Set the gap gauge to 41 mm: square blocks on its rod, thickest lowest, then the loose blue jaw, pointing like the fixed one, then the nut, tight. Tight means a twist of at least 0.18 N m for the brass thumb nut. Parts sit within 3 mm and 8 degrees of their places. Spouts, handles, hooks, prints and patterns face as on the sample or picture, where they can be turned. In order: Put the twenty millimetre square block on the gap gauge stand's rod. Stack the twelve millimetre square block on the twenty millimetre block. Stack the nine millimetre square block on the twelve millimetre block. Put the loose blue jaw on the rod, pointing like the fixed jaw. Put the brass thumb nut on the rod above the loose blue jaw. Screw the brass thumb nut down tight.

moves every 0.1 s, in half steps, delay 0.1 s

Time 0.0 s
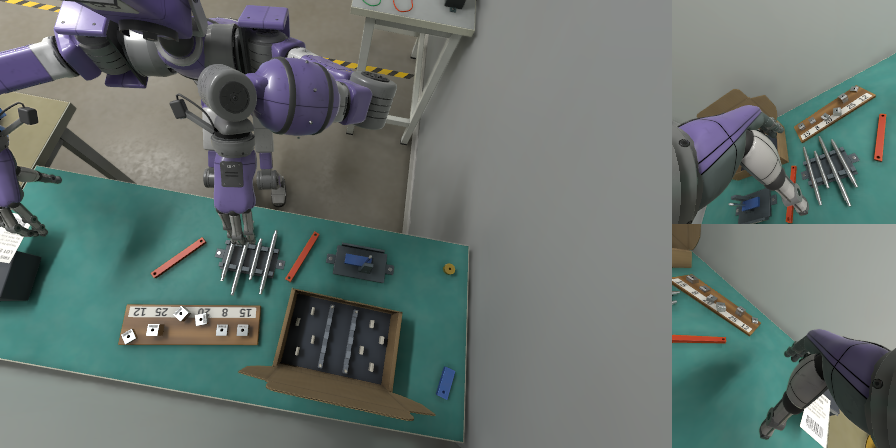C572 R357654312500600500499500400096t515488623i521606624m504606625r487607622e302641375 L461636304500600500501500600096t515512623i521394624m504394625r487393622e523620358

hold
Rm500498500
Ri498500500m500481499r500489501
Ri496500500m500456485r500458494
Ri495500500m502445462r502437467
Rm502459456r503449447
Ri498500500m502482469r502478457
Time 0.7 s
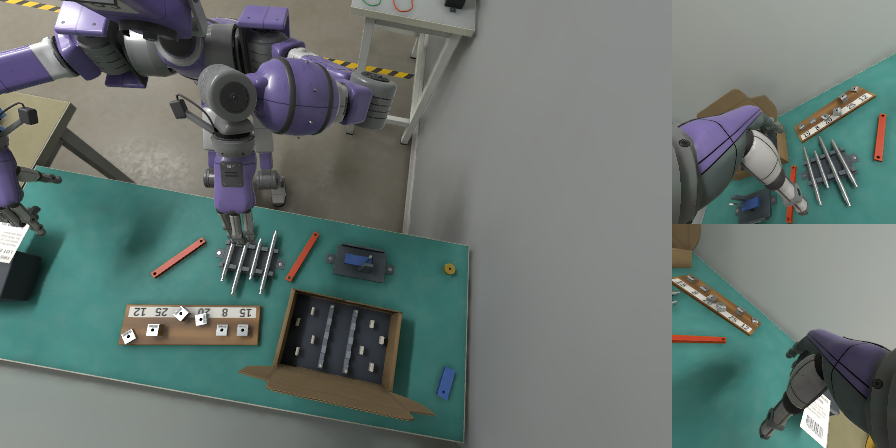C572 R357654312500600500499500400073t515488623i516605624m505548591r489543591e302641375 L461636304500600500501500600096t515512623i521394624m504394625r487393622e523620358

Rr501496479
Rm500499494r500499493
Ri500499500m500500495r500500495
R510504491500496500500t500506501i500494501
R524508480500490500500t500511501i500489501
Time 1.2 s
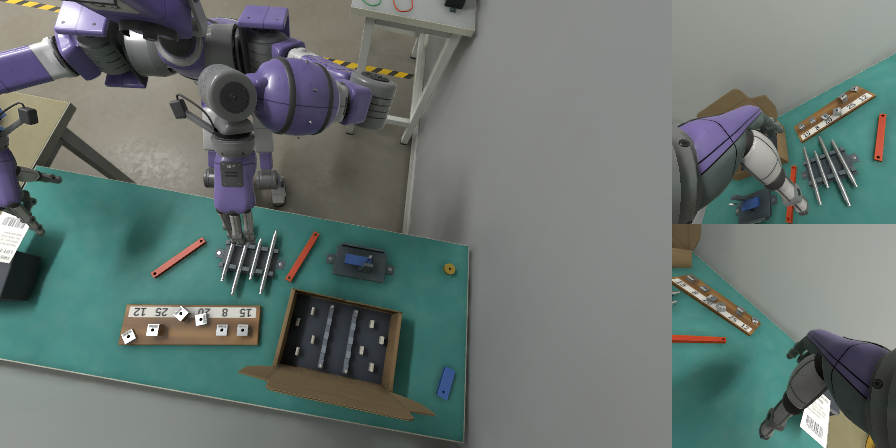C572 R357654312500600500500500400069t515489623i516603624m506544575r490540567e302641374 L460636304500600500501500600096t515512623i521394624m504394625r487393622e523620358

R542514463500482500500t500512501i500485501
R557520447500474500500t500513500i500486500
R571524437500468500500t500513500i500487500
R576526433500466500500t500513500i500487500
R578526431500466500500t500513500i500489500
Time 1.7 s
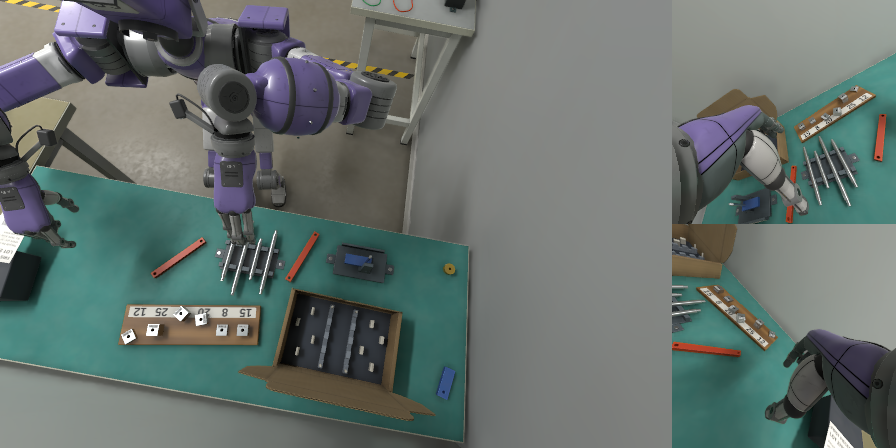C572 R372659299500600501523501403038t515510624i516581625m506544574r490540566e311644360 L460636304500600500501500600096t515512623i521394624m504394625r487393622e523620358

R580526431498466499500t500511500i500495500
R579528429498464499500t500499500e560510444
R579528429498464500500t501509499i501487498m500500499r500500498e563504447
R579526429498466500500t500501500i499498500m501500500r501500500e571506447
R580526431498466499500t500507499i500494499r501500500
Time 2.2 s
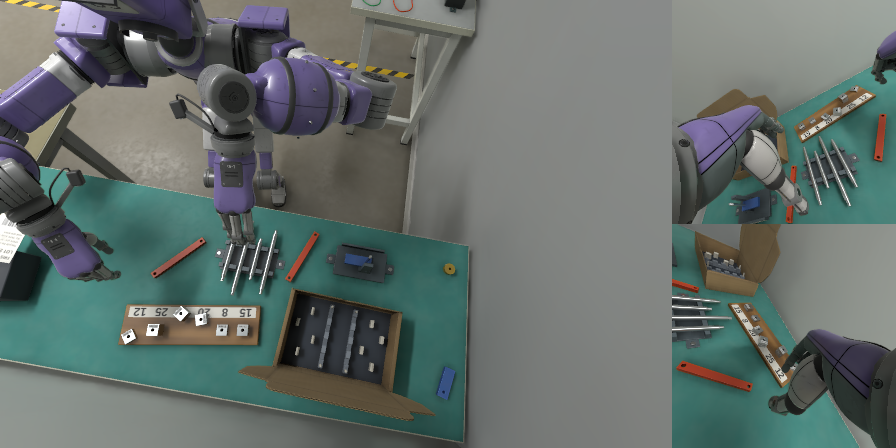C572 R392666280499600501551501414020t516521624i516568624m506544574r490540565e328646346 L460636304500600500501500600096t515512623i521394624m504394625r487393622e523620358

R579526429500464498500t499499500i499505501m500500501r500500501
R577526429500466498500
R574524434498468499500
R564524445498472500500
R547526457498478500500
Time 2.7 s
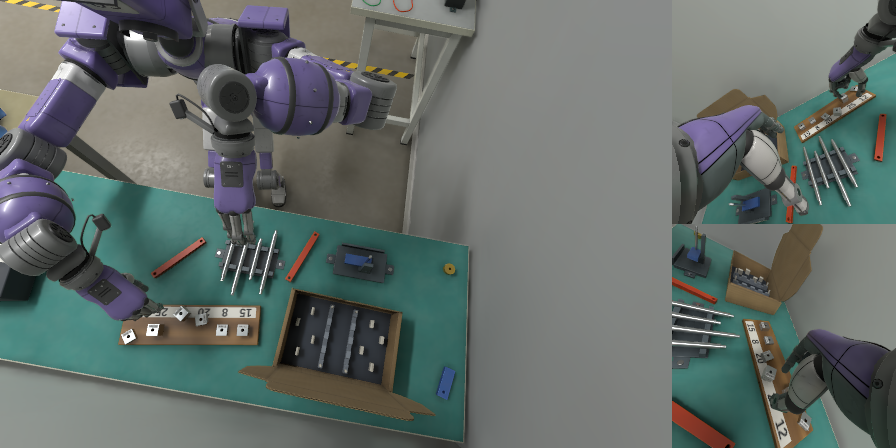C572 R412673264500600501574501433023t515520624i515573625m506544574r490540566e351647335 L461636304500600500501500600096t515512623i521394624m504394625r487393622e523620358

R530532472498486499500
R515538484
R505542495
R501534498
R500516500
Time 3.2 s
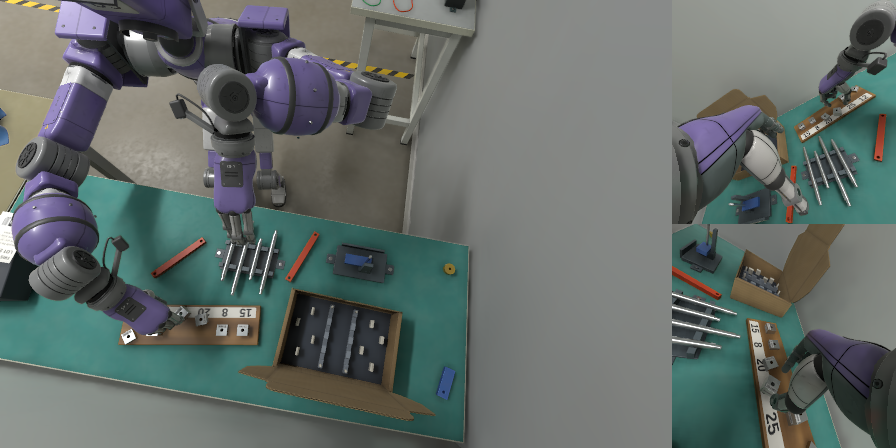C572 R416681260500600500578500438023t515520624i515573625m506544574r490540566e358650333 L460636304500600500501500600096t515512623i521394624m504394625r487393622e523621358

R500504500
hold
hold
R507510496
R515520492
R515528494
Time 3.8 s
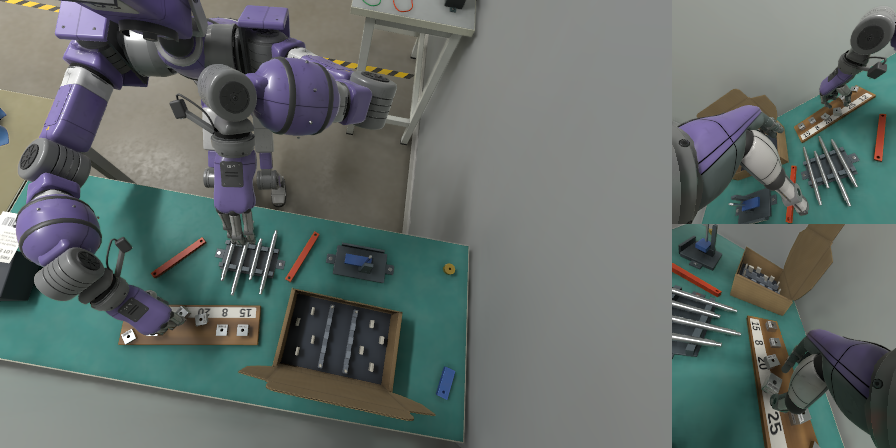C572 R417684259500600500578500437023t515520624i515573625m506544574r490540566e359652333 L460636304500600500501500600096t515512623i521394624m504394625r487393622e523621358

R505526497
R502526500
R500522500
R500512500
hold
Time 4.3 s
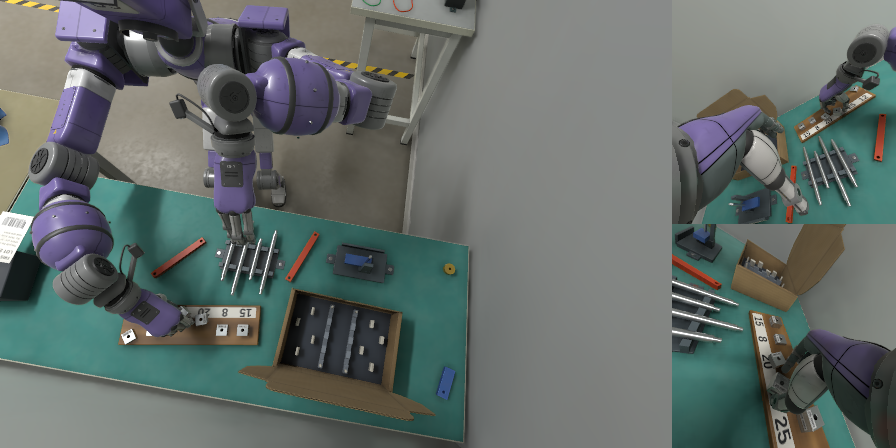C572 R418690259500600500578500437023t515520624i515573625m506544574r490540566e360655334 L461636304500600500501500600096t515512623i521394624m504394625r487393622e523621358

R500500500
hold
Rt500503500i500497500
Rt500505500i500495500
Ri500495500
Rt500504500i500495500
Rt500503500i500495500
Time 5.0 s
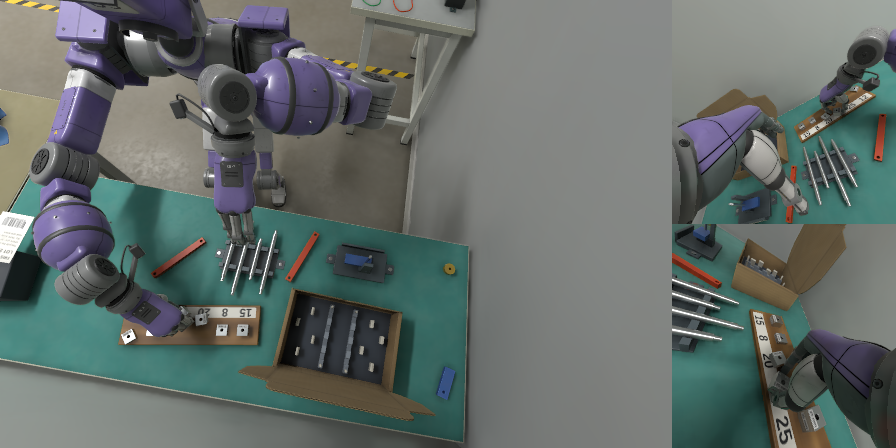C572 R418690258500600500578500437016t515525624i515568626m506544574r490540566e360655334 L461636304500600500501500600096t515512623i521394624m504394625r487393622e523621358

Rt500503500i500495500
Rt500503500i500494500
Rt500499500i500498499
Rt501506499i501493498m500500499r500500499
Rt501514496i502487495m500500497r500500497
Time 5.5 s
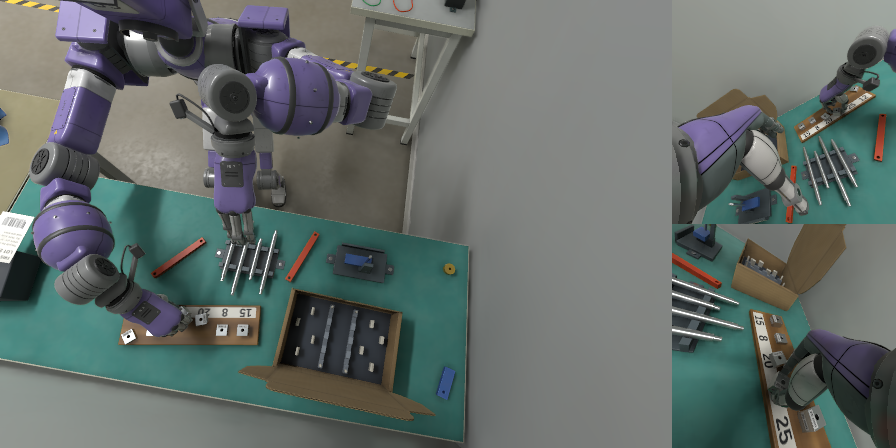C572 R418690258500600500578500437012t515526624i515563625m506544574r490540566e360655334 L461636304500600500501500600096t515512623i521394624m504394625r487393622e523621358

R500498500t502519494i503483494
R500482500m500500497r500500497
R502462500t501518495i502483494m500500497r500500497e501472496
R502440501i502483494m500500497
R505426505500502500500m500500497r500500497
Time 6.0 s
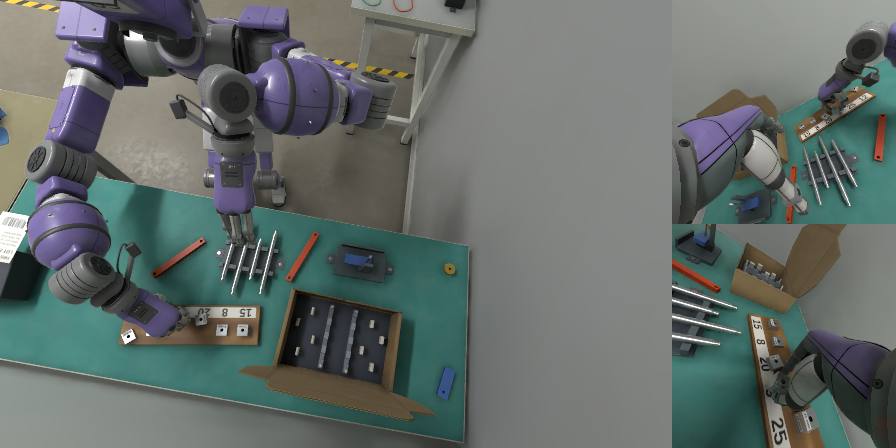C572 R418684258500600500578500437010t515528624i515563625m506544570r490540561e360650333 L461636304500600500501500600096t515512623i521394624m504394625r487393622e523620358

R515416511500506500500
R527414516500512500500m500500497r500501497
R534420520500514500500
R534432520500514500500t502518495m500500497r500501498
R529448517500512502500
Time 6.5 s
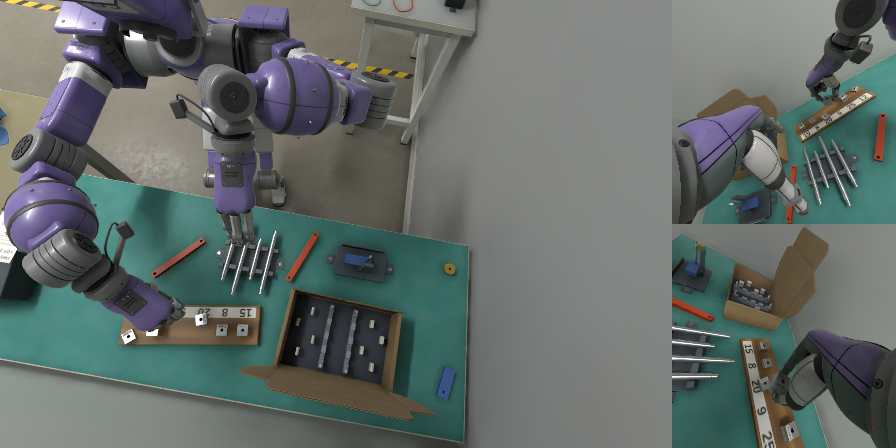C572 R425663262500600500572500430010t515528624i515563625m507544566r490541557e363640332 L461636304500600500501500600096t515512623i521394624m504394625r487393622e523621358

R520464514500510502500m500501497r500501499
R510480508
hold
hold
hold
B500500503
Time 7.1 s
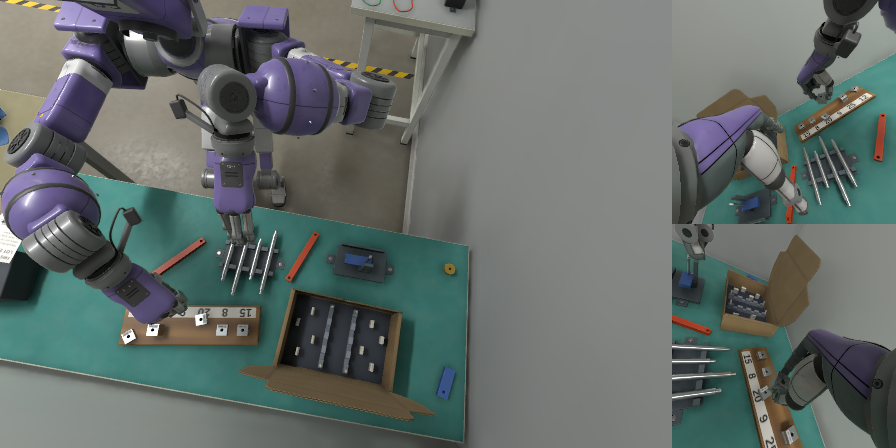C572 R427659264500600500569500427011t515528624i515563625m507545563r490542557e364637332 L461636304500600500501500600096t515512623i521394624m504394625r487393622e523621358

B502501512
B504501526
B506502540
B508503553
B509504562
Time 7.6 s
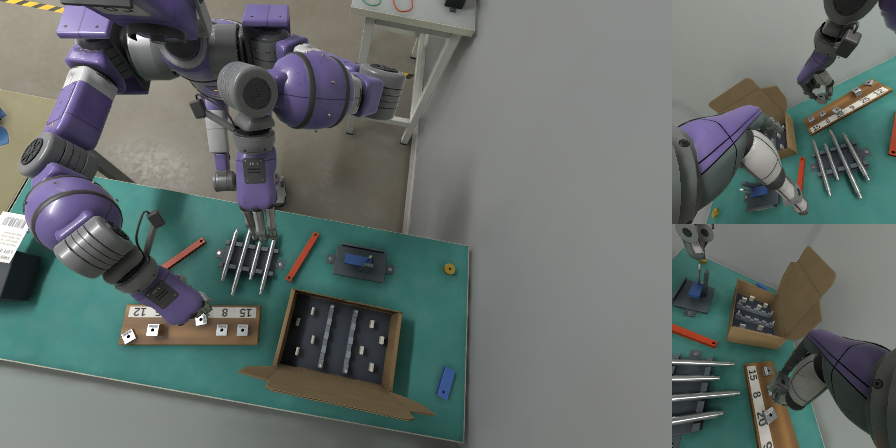C572 R446659264500600500576500435011t515528624i515563625m507545563r490542557e376637325 L475636307500600500491500600096t515512623i521394624m504394625r487393622e531621367

R502498500 B510504570
B510504576
B511504578
B511505578
B511505576
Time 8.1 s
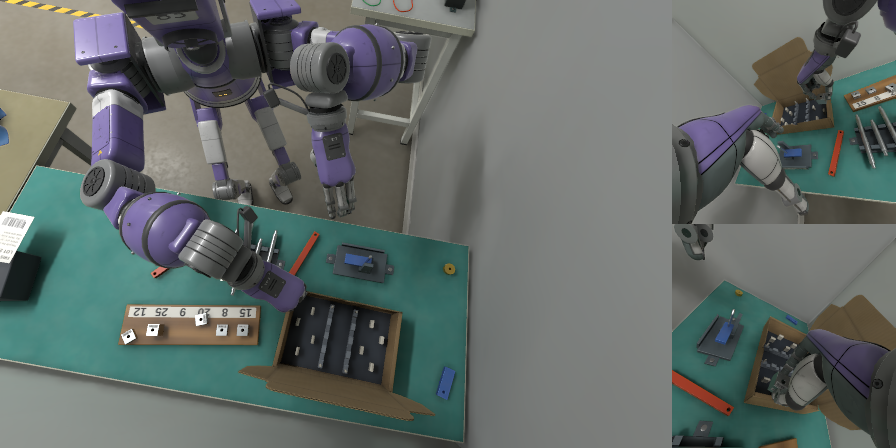C572 R493659272500600500591500458011t515528624i515563625m507545563r490542557e410637312 L509636321500600500464500593096t515512623i521394624m504394625r487393622e547621394

B510504569
B509503562
B507503553
B506502540
B504501526
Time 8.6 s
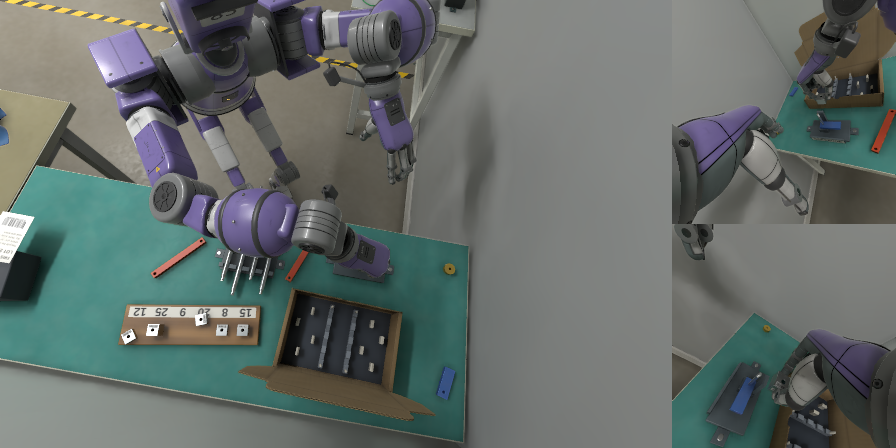C572 R527659286499600500597501477011t515528624i515563625m507545563r490542557e437637308 L533636338500600500446500584096t515512623i521394624m504394625r487393622e555621417

B502501513
hold
hold
hold
hold
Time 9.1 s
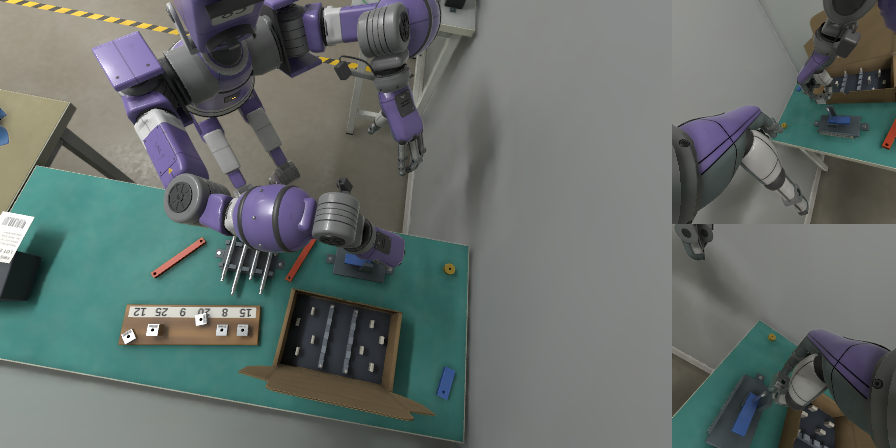C572 R531659288500600500598500480011t515528624i515563625m507545563r490542557e440637308 L535636340500600500444500583096t515512623i521394624m504394625r487393622e555621420

hold
hold
R497508505500498500500
R494520508
R495530505502498500500
R498530500
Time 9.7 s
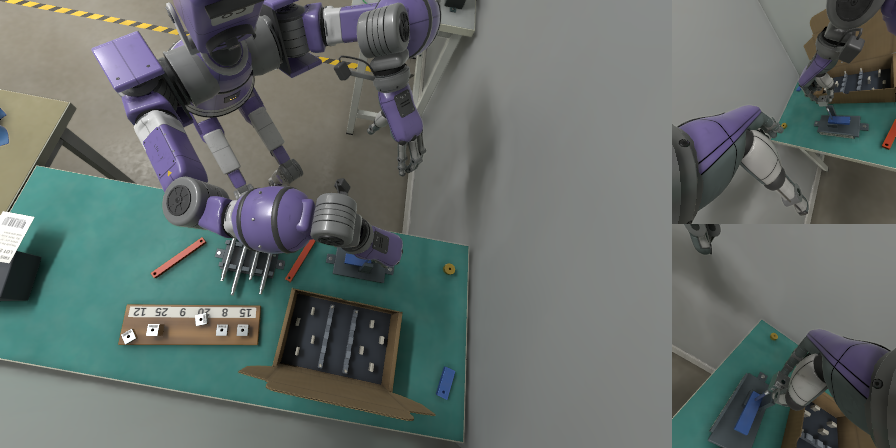C572 R530662289500600500598500481011t515528624i515563625m507545563r490542557e439640307 L535636340500600500444500583096t515512623i521394624m504394625r487393622e555621420

R500518500
R500508500
hold
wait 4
R500500502
R500504502
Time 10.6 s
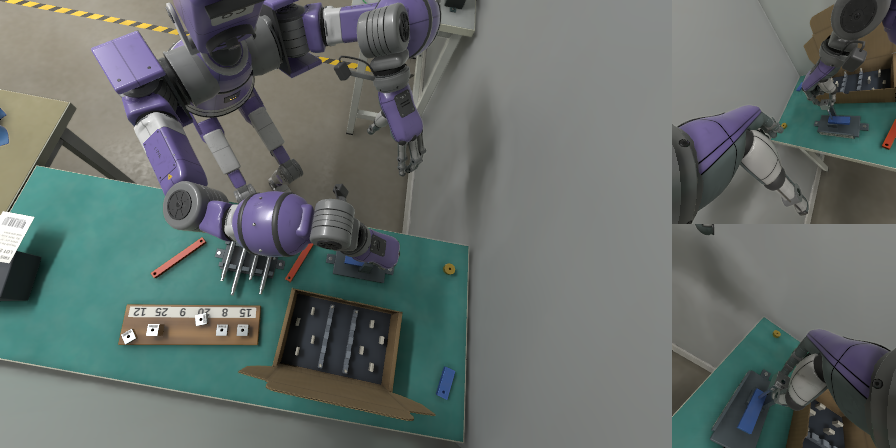C572 R530665289500600501598500481011t515528624i515563625m507545563r490542557e438642307 L535636340500600500444500583096t515512623i521394624m504394625r487393622e555621420

R502508501
R500510500
R500510500
R500508500
R500506500
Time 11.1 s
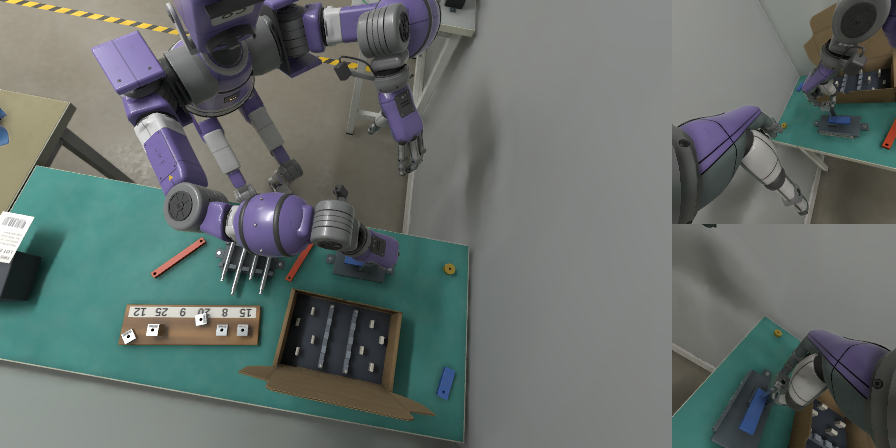C572 R530667289500600500598500481011t515528624i515563625m507545563r490542557e438643307 L535636340500600500444500583096t515512623i521394624m504394625r487393622e555621420

hold
hold
hold
R500504500
R500510500
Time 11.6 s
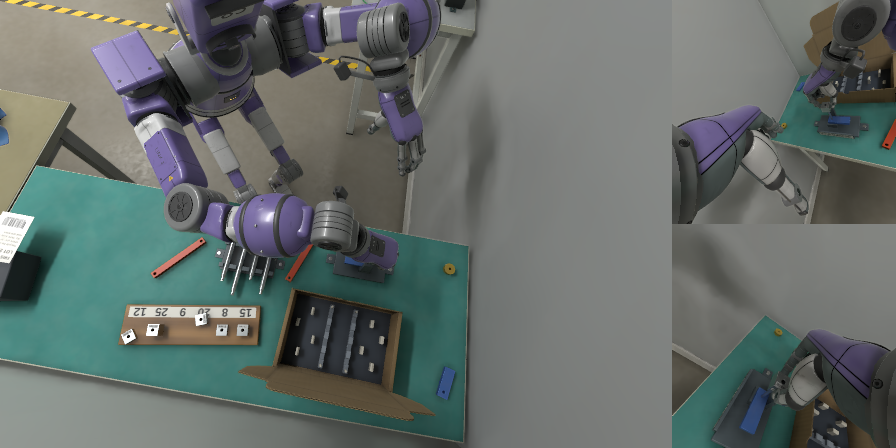C572 R530668289500600501598500481011t515528624i515562625m507545563r490542557e438644307 L535636340500600500444500583096t515512623i521394624m504394625r487393622e555621420

R500518500
R500524500
R500532500
R500544500i502484495r500501499
R500558498500500502500
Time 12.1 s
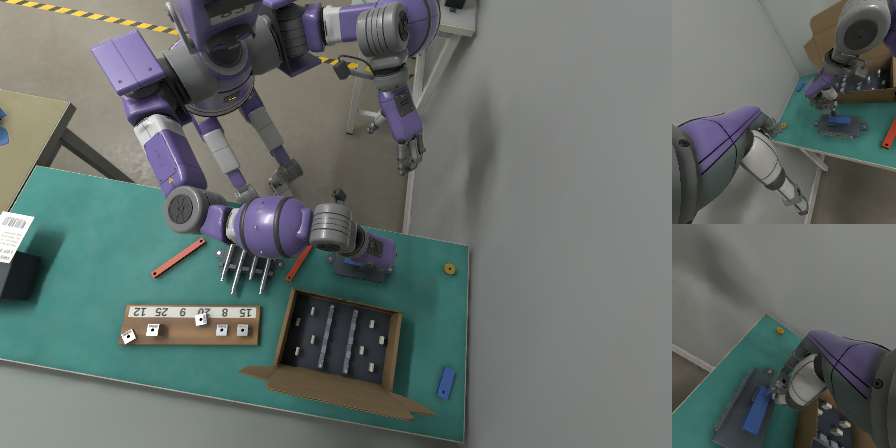C572 R530671290501600500598499481011t515528624i515562625m507545563r490543556e437646306 L535636340500600500444500583096t515512623i521394624m504394625r487393622e555620420

R500570498t502517495i503483494
R500538500
R499524502
R500518502
hold
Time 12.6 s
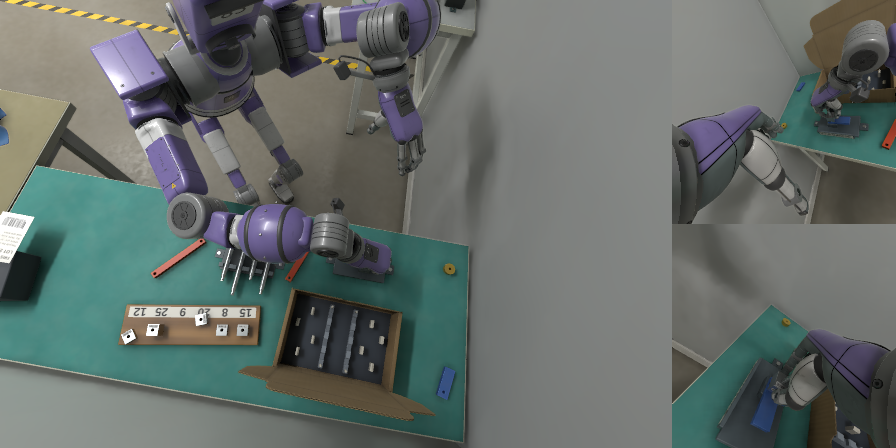C572 R530682289501600500598499481011t515527624i516562625m506545561r490543556e436652306 L535636340500600500444500583096t515512623i521394624m504394625r487393622e555620420

hold
R500500500500500500500
hold
hold
hold
R500500500
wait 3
Rt501517495i502484495
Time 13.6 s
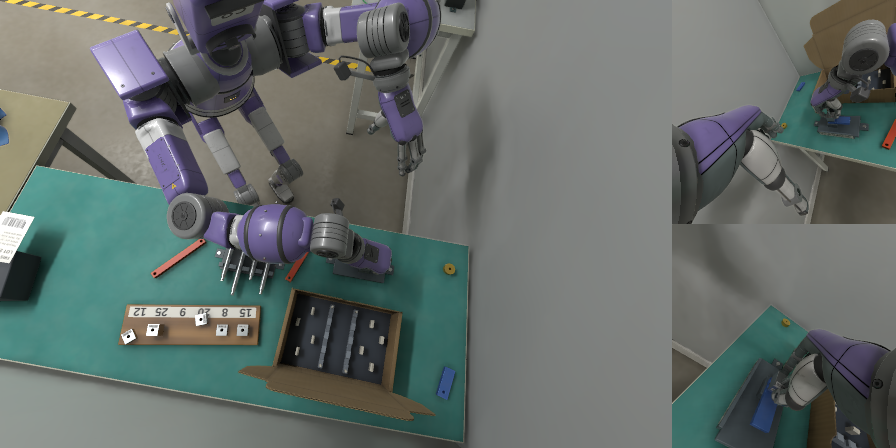C572 R530682289501600500598499481011t515527624i516562625m506545562r490543556e436652306 L535636340500600500444500583096t515512623i521394624m504394625r487393622e555621420

Rt500508498i501492498
Rt500499500i501500500m500500501
Ri500501500m500500501
Rt500499500i500501500m500501500
Rt500498500i500502500m501500500
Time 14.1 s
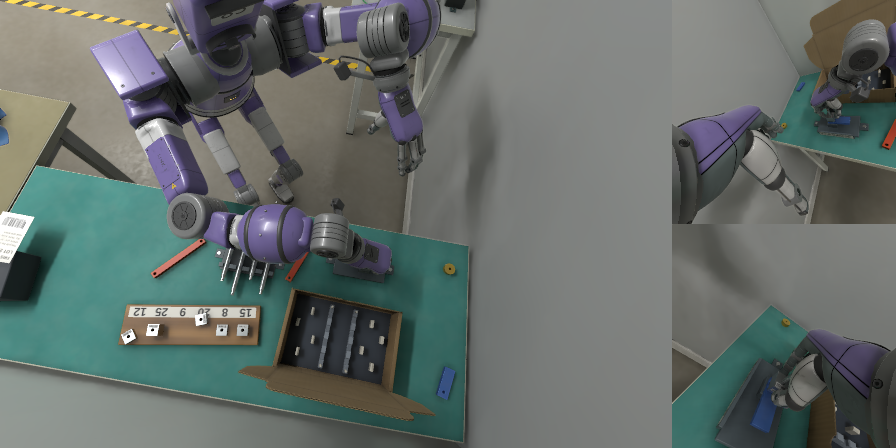C572 R530681289501600500598499481014t515525624i515564625m506545562r490543556e436652306 L535636340500600500444500583096t515512623i521394624m504394625r487393622e555621420

Rt500497500i500503500m500499500
Rt500494500i500508500m500499502r500498504
Rt500496500m499499507r500499505
Rm500499513r500499505
Rm500499511r500499506
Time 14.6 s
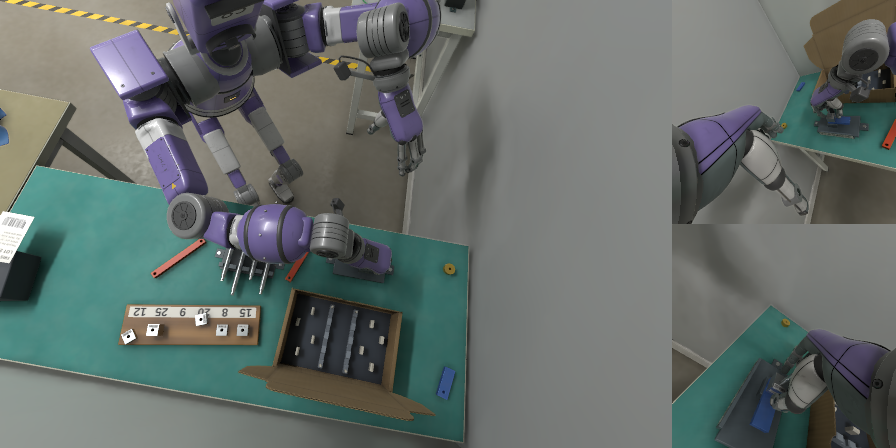C572 R530681289501600500598499481022t515520624i515572625m506543567r490542560e436652306 L535636340500600500444500583096t515512623i521394624m504394625r487393622e555621420

R500492500m500500508
R500478500500500502500m500501509r500499504
R500452500i499501500m500502509
R496424499m500501504
R484420496499502502500m500501498
